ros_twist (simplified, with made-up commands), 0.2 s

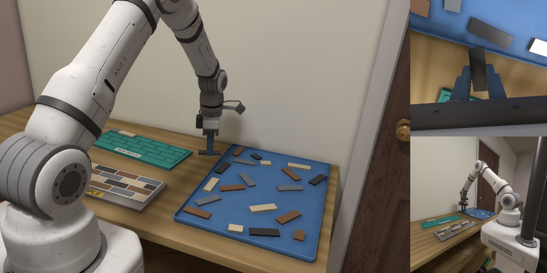R 636 -49 60, 0 -1 -100, -93 -38 0, 21. Base. Camera -263 -399 549, 84 34 -42, 39 -92 4

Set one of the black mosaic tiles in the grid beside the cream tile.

twist: {linear: {x: 0.040, y: 0.236, z: -0.003}, angular: {x: 0.02, y: 0.00, z: -0.37}}
gripper: {position: 0.000}
cmd_vel: {linear: {x: 0.000, y: 0.000}, angular: {z: 0.00}}
